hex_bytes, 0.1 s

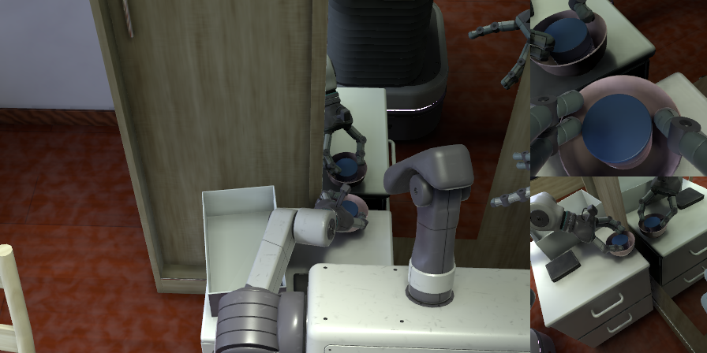R 456 1409 1117, -76 55 34, 50 17 85, 126, tips 0 -75 146, 12 74 147, -12 74 147. L 146 1664 1246, 35 63 69, 82 14 -55, 56, tips 0 37 146, 12 -36 147, -12 -37 147. Camera 1724, -2 78 63, 100 3 0

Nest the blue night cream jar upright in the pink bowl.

80080080080080080000080080080080080080080080080081D7FB7E88008008008688008127FF800800800800800800
